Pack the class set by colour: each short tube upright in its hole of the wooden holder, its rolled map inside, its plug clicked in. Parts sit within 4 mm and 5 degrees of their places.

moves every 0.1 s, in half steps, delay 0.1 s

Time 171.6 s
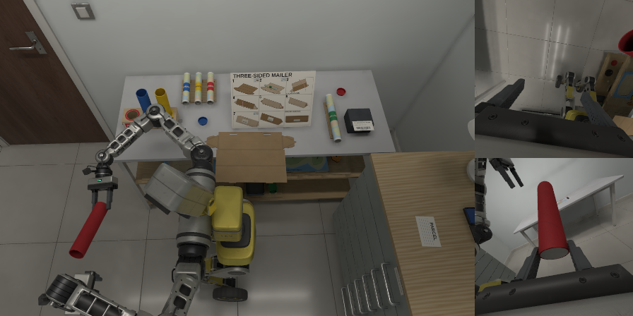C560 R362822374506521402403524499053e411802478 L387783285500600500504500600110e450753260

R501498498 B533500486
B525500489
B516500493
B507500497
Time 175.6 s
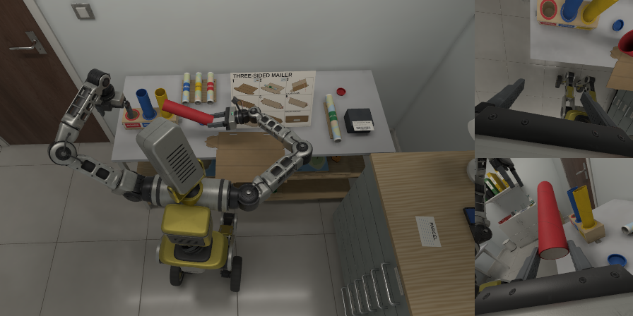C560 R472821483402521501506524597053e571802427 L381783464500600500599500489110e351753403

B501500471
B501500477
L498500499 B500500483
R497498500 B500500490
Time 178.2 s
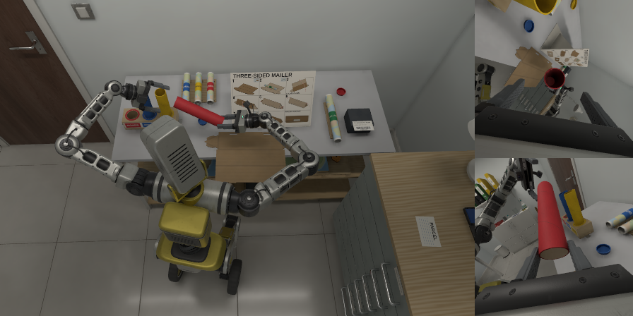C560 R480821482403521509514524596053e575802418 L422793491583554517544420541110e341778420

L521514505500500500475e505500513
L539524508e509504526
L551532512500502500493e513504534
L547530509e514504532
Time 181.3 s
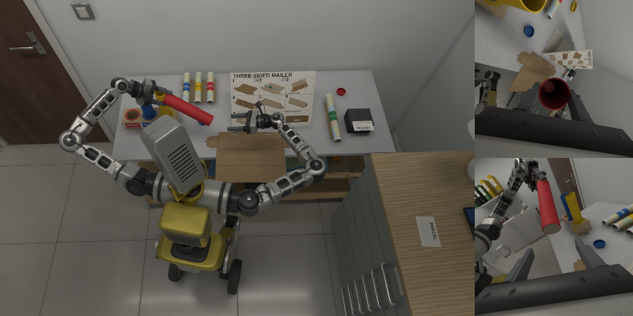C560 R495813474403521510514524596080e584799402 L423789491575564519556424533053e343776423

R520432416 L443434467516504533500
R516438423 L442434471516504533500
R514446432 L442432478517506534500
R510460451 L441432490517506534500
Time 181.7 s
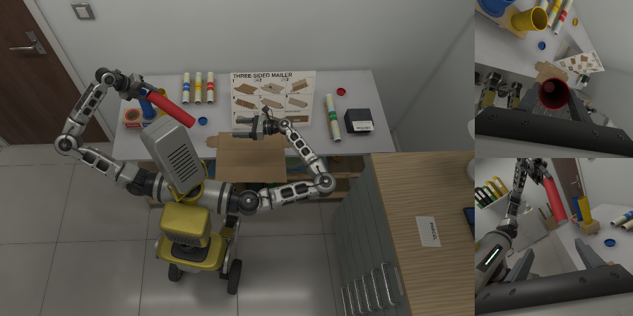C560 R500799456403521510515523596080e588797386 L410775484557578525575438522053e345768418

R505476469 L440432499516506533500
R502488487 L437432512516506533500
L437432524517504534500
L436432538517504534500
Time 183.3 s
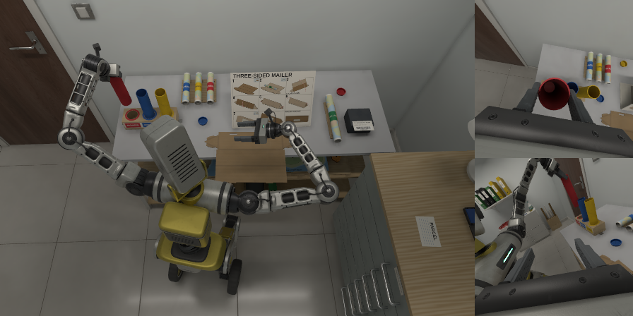C560 R501794450403521509514524596080e588797383 L367782511496584554600505500053e345769420

L499586502499500502500
L500562500
L501538498
L500516500
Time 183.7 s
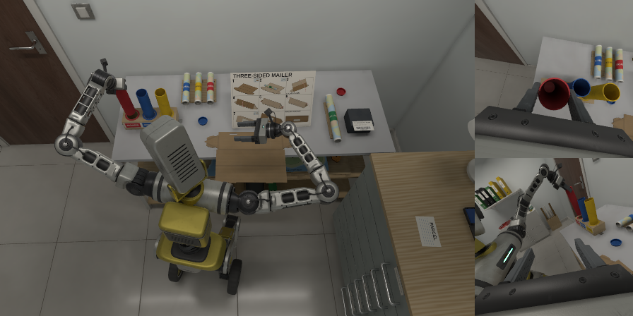C560 R501794450403521509514524596080e588797383 L367798512495584554600506500053e341777420

L500504500
hold
hold
hold
L500512503
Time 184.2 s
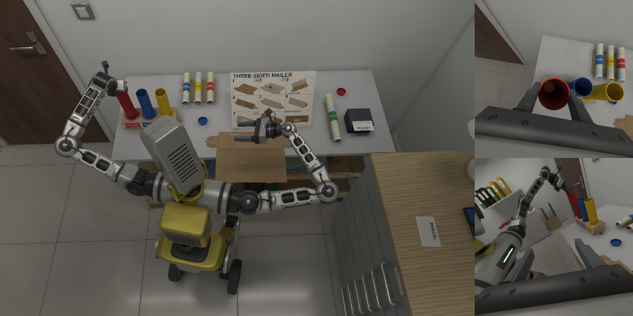C560 R501794450403521509514524596080e588797383 L367800512495584554600506500053e341777420

L499522504
L500520503501500498500
L501512498
L502508494
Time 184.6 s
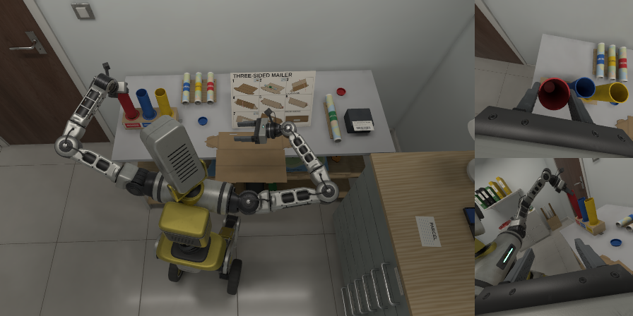C560 R501794450403521509514524596080e588797383 L367804512496584554600505500053e340779420

L502506494
L501504496
L501506498497500500500
L497506510491500499500
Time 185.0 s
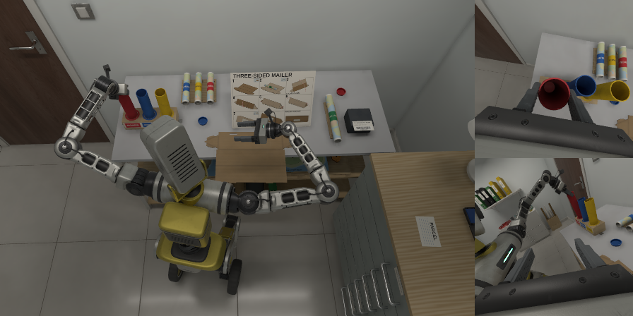C560 R501794450403521509514524596080e588797383 L367805512496584554600505500053e339780420

L491510523485500497500
L490514532482500494500
L490520532485500494500
L493528524490500497500
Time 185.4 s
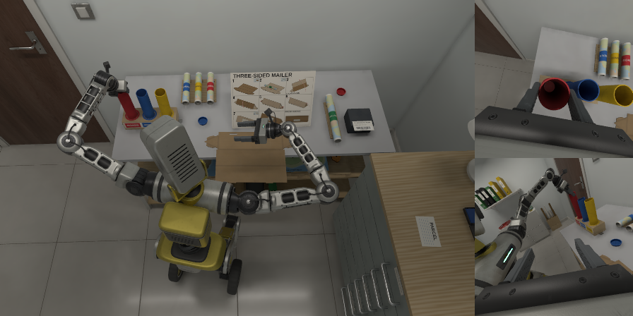C560 R501794450403521509514524596080e588797383 L365808517499589545600502499053e345774426

L496536512494500498500
L498538503
L497536500
L500528500
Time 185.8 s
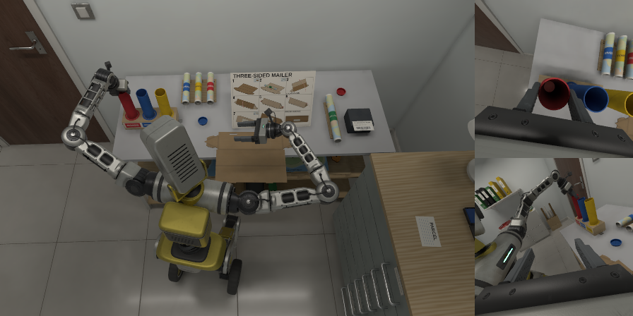C560 R501794450403521509514524596080e588797383 L364816519500591541600500499053e345776428

L500522500
L500512500
hold
hold
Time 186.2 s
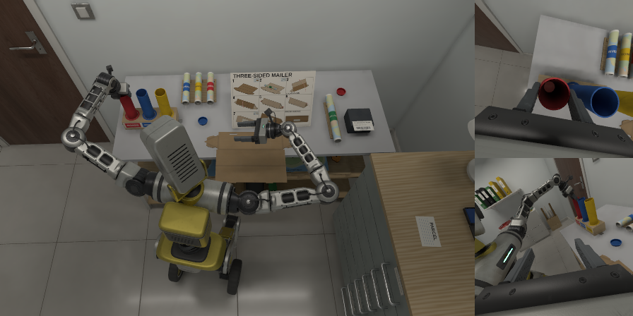C560 R501794450403521509514523596080e588797383 L364819519500591542600500499053e344777428

L500502500500500500515
hold
hold
hold
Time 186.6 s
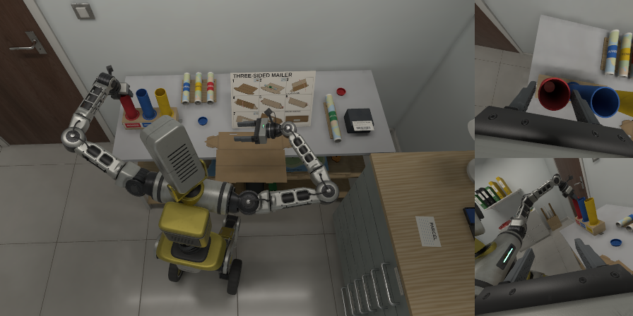C560 R501794450403521509514524596080e588797383 L364820519500591542600500499068e344777428

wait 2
L500490500
L500478500
L502460501
L500442500
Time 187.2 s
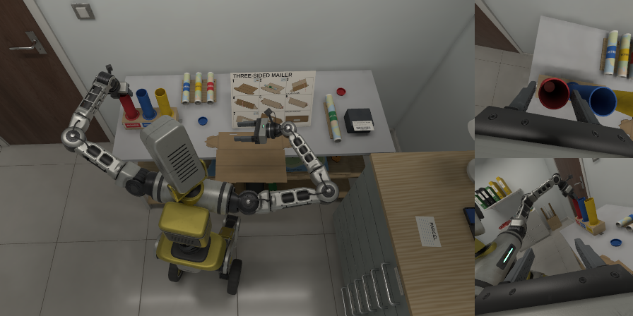C560 R501794450403521509514524596080e588797383 L364816519500591541600500499068e345775428

L500424500
L500416500
L500424500
L500436500
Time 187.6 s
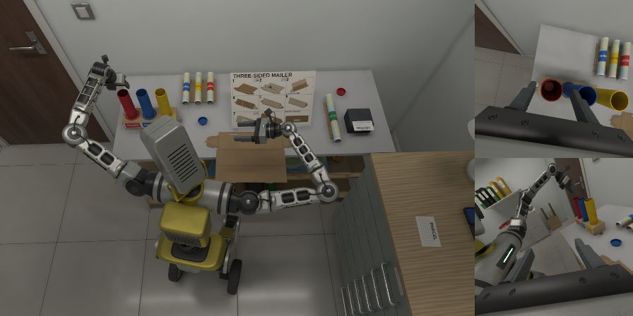C560 R501794450403521509514524596080e588797383 L364800519500591542600500499068e350768429

L500454500
L500474500
L500488500
hold
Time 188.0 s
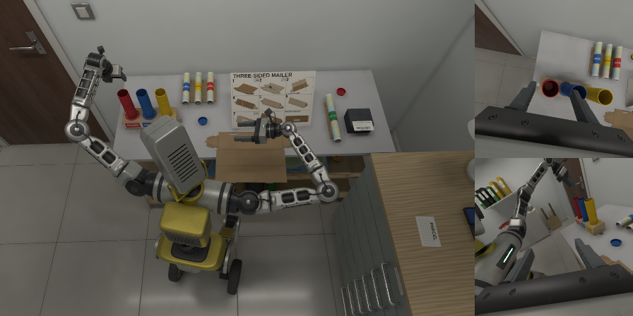C560 R501794450403521509514524596080e588797383 L364791519500591542600500499068e352765430

hold
hold
L499502502
L493502507503498502500
L483500517509496509500
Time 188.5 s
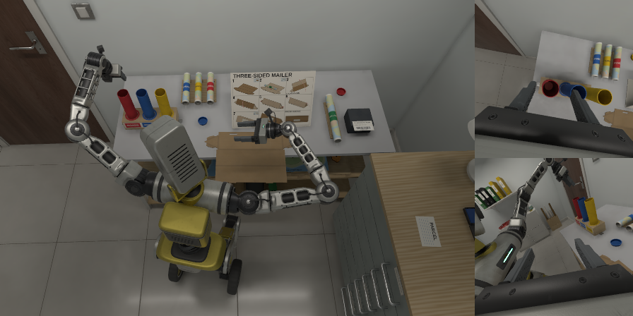C560 R501794450403521509514524596080e588797383 L364791520499591542600501500068e352765430

L470498525514492515500
L458494534519490521500e505490493
Re500492497 L447488541526490526500e505484489
L440480543531492532500e505484486
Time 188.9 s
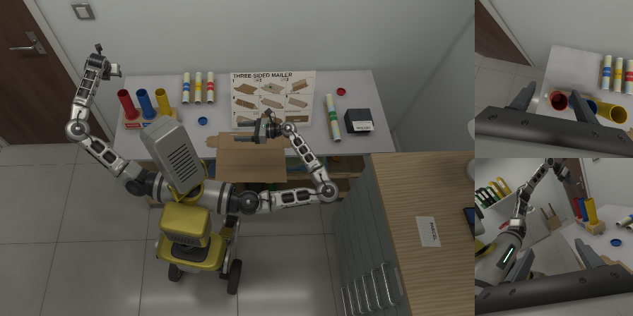C560 R501794450403521509514524596080e588797383 L355789527483582554598516508068e353763429

L433474543533494536500e506482485
L431464542535498540500e504480483
L434458537536504543500e504480481
L441456531534512546500e505480476
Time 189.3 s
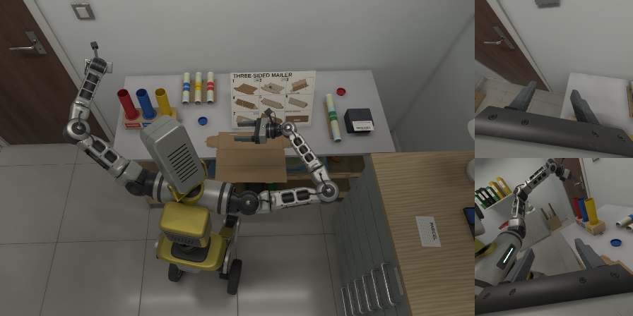C560 R501794450403521509514523596080e588796383 L340782536461556573590541516068e354759425

L450458521529518545500e506480475
L462464512523524543500e505480472
L472476502517528542500e505480472
L483490493509532536500e505480469
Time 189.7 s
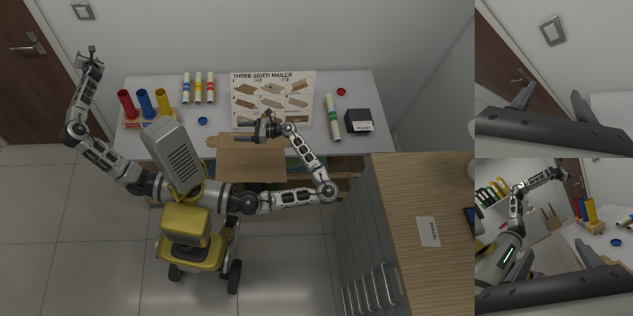C560 R501794450403521509514524596080e588796383 L331774539461528588574567512068e355755419

L490506483500532532500e504484471
L491520474496532527500e504486471
L494532467490530520500
L497538463487526515500
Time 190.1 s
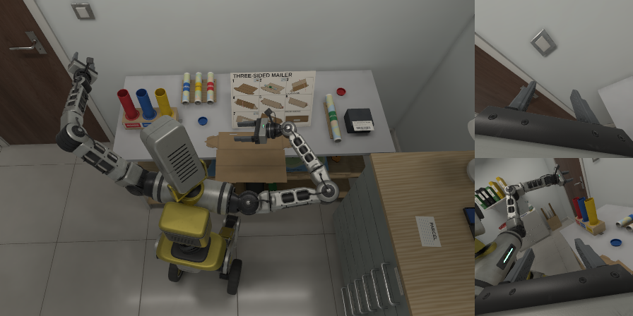C560 R501794450403521509514524596080e588797383 L329778534478524594559580493068e356751413

L497538463486522512500
L496536465487518508500e504490483
L498528469488514503500e502494487
L498520479490510503500
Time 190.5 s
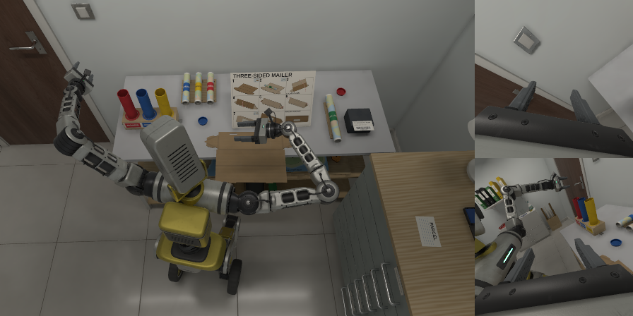C560 R501794450403521509514523596080e588796383 L328786526490533594552582477068e356750408

L498510489
hold
hold
hold
L501498506503500502500
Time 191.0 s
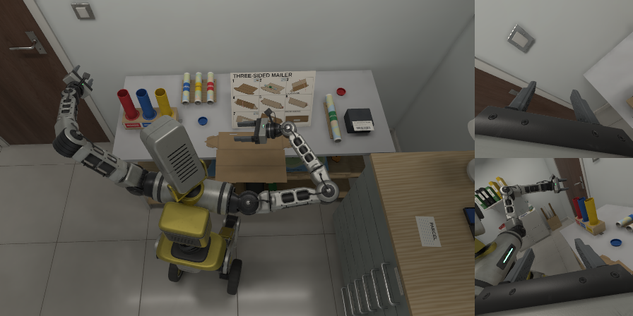C560 R501794450403521509514524596080e588796383 L328787525491534594550583474068e356750408

L503496510507498507500
L505496513513496512500
L509490519520496517500
L510488524524494522500
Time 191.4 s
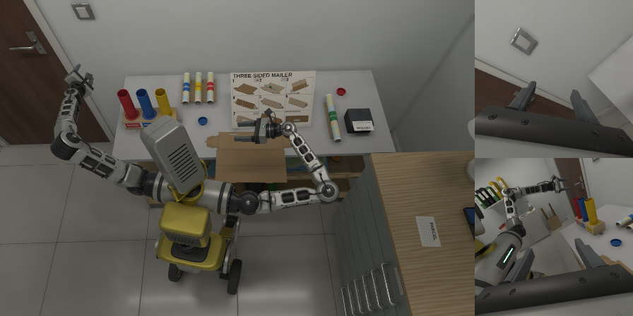C560 R501794450403521509514524596080e588796383 L329786527488526596545588482068e347759405

L513486526525494523500
L515484528527494524500
L513482526529494525500
L513484526529494525500
